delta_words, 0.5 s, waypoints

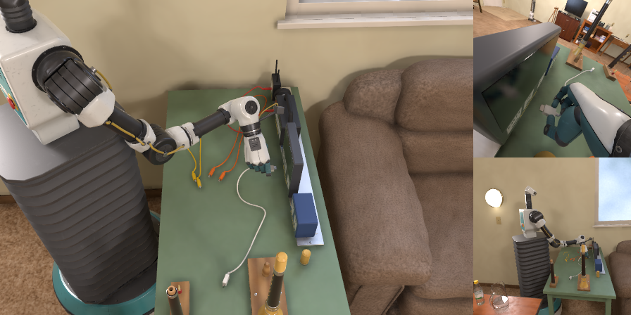R 118 1120 904, 29 96 0, 7 -2 -100, 7, tips 18 32 106, 19 63 107, 6 45 62, -10 42 56, -22 42 51. Base. Camera 1922, 1 76 65, 100 -1 0

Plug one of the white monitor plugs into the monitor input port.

R right 32 up 1 away 2 tipaway 0 close 7t501507496i501493497m500499501r500500501l500500500 B500500500
